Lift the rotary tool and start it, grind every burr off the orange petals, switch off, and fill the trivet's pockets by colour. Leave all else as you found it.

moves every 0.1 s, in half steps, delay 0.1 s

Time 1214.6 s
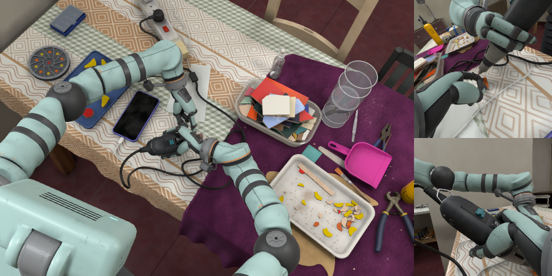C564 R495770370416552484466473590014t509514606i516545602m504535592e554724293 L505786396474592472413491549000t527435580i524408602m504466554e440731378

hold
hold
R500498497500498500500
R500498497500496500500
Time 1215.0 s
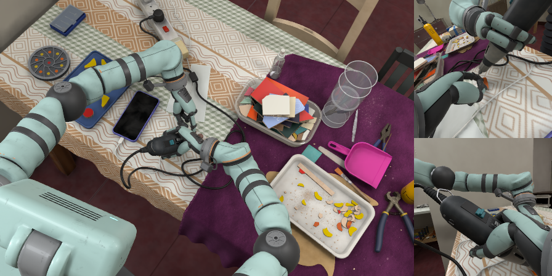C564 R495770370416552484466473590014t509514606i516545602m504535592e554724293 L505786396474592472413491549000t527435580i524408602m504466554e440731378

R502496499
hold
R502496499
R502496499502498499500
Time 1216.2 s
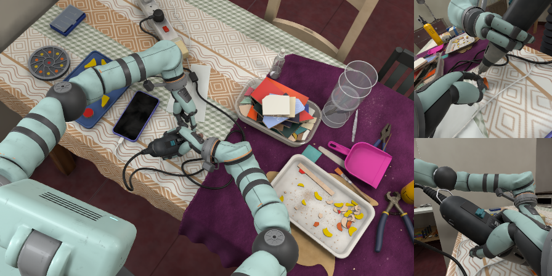C564 R495770370417552481463473589014t509514606i516545602m504535592e553724294 L505786395474592472413491549000t527435580i524408602m504466554e440731378

R502496499500498500500 Li494511503
R502496499
hold
hold
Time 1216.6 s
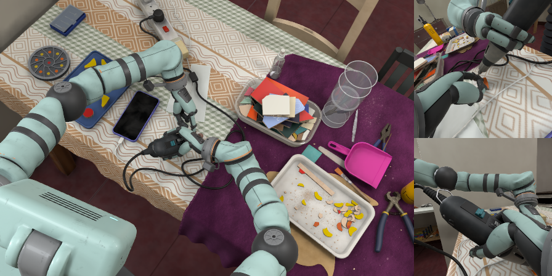C564 R495770369417552481463473589014t509514606i516545602m504535592e553724294 L505786396474592472413491549000t527435580i524408602m504466554e440731378

hold
R502496499500498500500
hold
hold
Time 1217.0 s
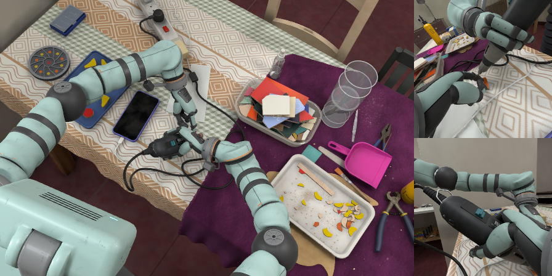C564 R496770369417552480462473589014t509514606i516545602m504535592e553724294 L505786396474592472413491549000t527435580i524408602m504466554e440731378

hold
hold
hold
hold
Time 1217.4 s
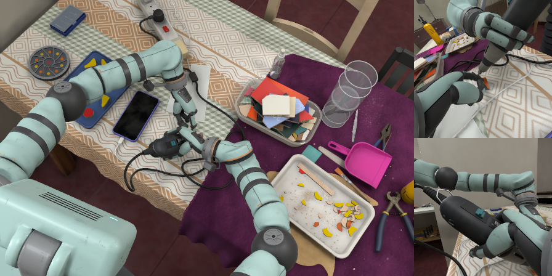C564 R496770369417552480462473589014t509514606i516545602m504535592e553724294 L505786396474592472413491549000t527435580i524408602m504466554e440731378

R502498499500498500500
hold
hold
hold
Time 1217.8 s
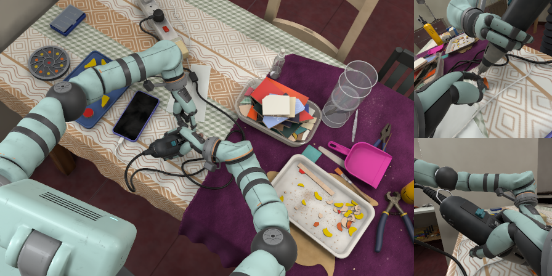C564 R496770369417552480462473588014t509514606i516545602m504535592e553725294 L505786396474592472413491549000t527435580i524408602m504466554e440731378

hold
hold
hold
hold
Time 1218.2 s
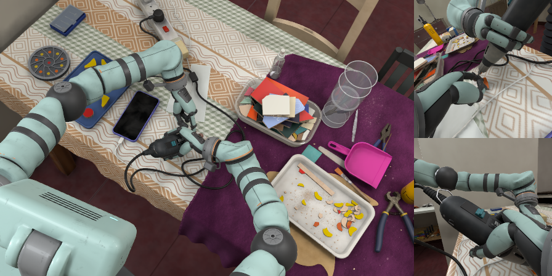C564 R496770369417552480462473588014t509514606i516545602m504535592e553725294 L505786395474592472413491549000t527435580i524408602m504466554e440731378

R500496500
hold
hold
hold
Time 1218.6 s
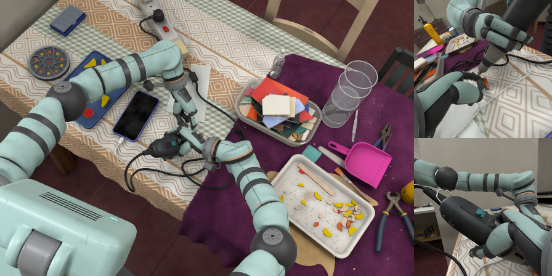C564 R496770369417552480462473588014t509514606i516545602m504535592e553725294 L505786395474592472413491549000t527435580i524408602m504466554e440731378

hold
hold
Li493511503
hold
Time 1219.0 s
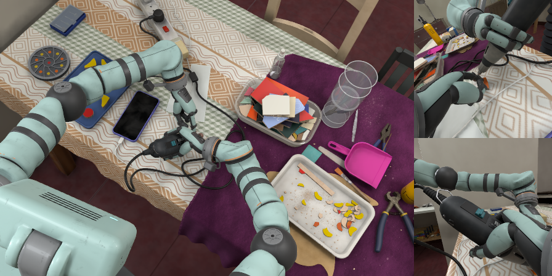C564 R496770369417552480462473588014t509514606i516545602m504535592e553725294 L505786395474592472413491549000t527435580i524408602m504466554e440731378

hold
hold
hold
hold
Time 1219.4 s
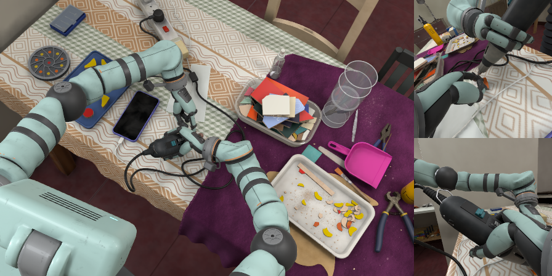C564 R496770369417552480462473588014t509514606i516545602m504535592e553725294 L505786395474592472413491549000t527435580i524408602m504466554e440731378

hold
hold
hold
R500496500
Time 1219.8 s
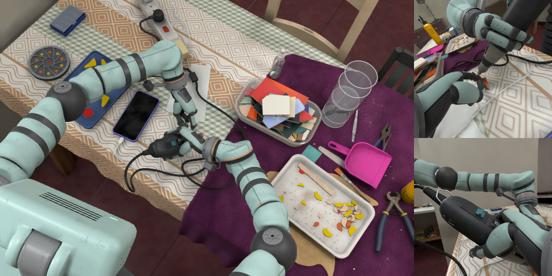C564 R496770369417552480462473588014t509514606i516545602m504535592e553725294 L505786395474592472413491549000t527435580i524408602m504466554e440731378

hold
R500498500502498499500
hold
hold
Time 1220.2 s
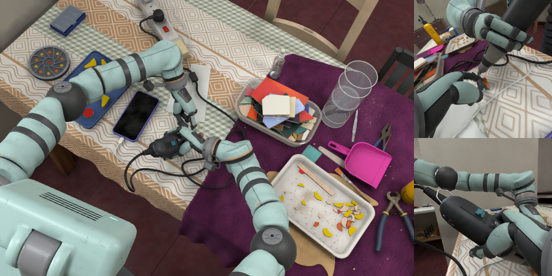C564 R496770370417552480461473588014t509514606i516545602m504535592e552725294 L505786395474592472413491549000t527435580i524408602m504466554e440731378

hold
hold
hold
hold
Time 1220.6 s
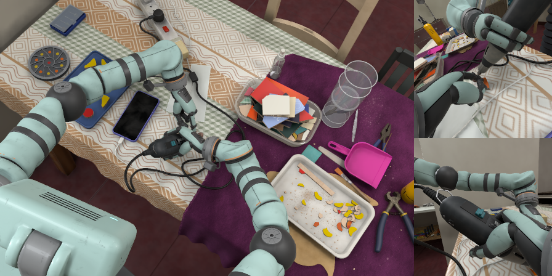C564 R496770370417553480461473588014t509514606i516545602m504535592e552725294 L505786395474592472413491549000t527435580i524408602m504466554e440731378

R501496502
hold
Li494511503
hold
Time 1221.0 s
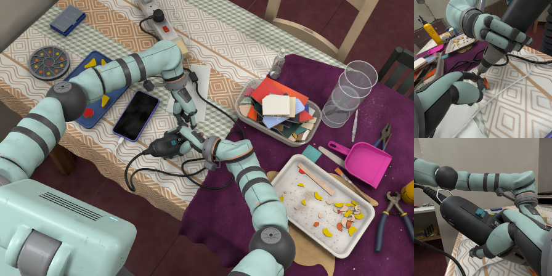C564 R496770370417553480461473588013t509514606i516545602m504535592e552725295 L505786395474592471413491549000t527435580i524408602m504466554e440731378

hold
hold
hold
hold
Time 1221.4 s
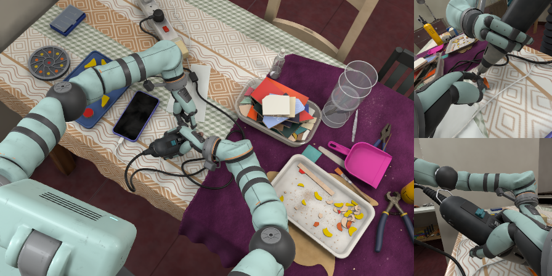C564 R496770370417553480461473588013t509514606i516545602m504535592e552725295 L505786396474592472413491549000t527435580i524408602m504466554e440731378

hold
hold
hold
hold
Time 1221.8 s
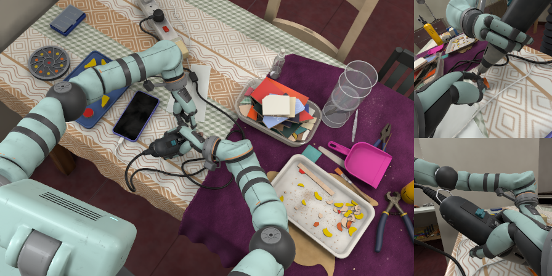C564 R496770370417553480461473588013t509514606i516545602m504535592e552725295 L505786395474592472413491549000t527435580i524408602m504466554e440731378

hold
hold
hold
hold
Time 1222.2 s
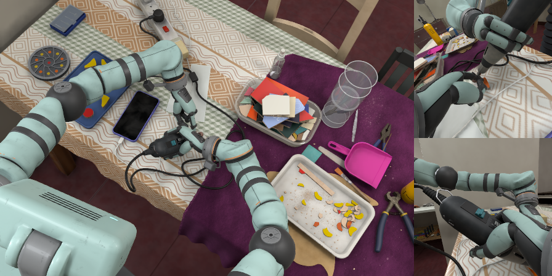C564 R496770370417553480461473588013t509514606i516545602m504535592e552725295 L505786395474592472413491549000t527435580i524408602m504466554e440731378

R500496500
hold
hold
hold
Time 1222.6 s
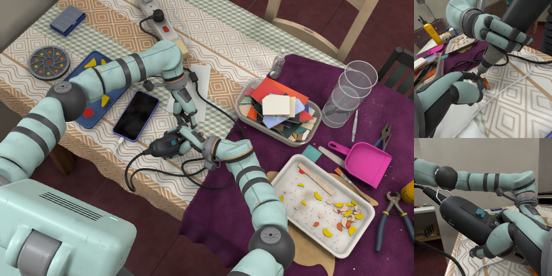C564 R496770370417553480461473588013t509514606i516545602m504535592e552725295 L505786395474592472413491549000t527435580i524408602m504466554e440731378

hold
hold
hold
hold
